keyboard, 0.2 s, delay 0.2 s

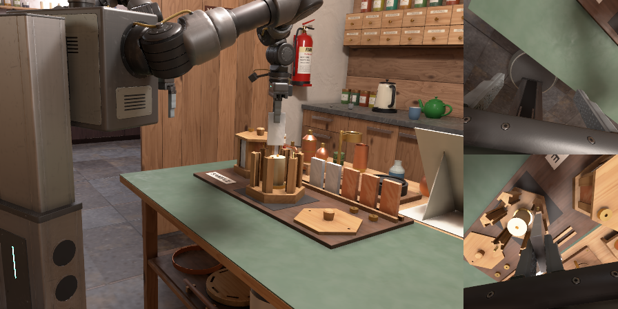R 154 193 1357, 0 100 0, -6 0 100, 14. L -233 176 1302, 0 100 0, 85 0 -52, 110. Base. Camera 1252, 1 23 97, 100 -3 0

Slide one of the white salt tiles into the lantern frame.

R> f5 s1 x14
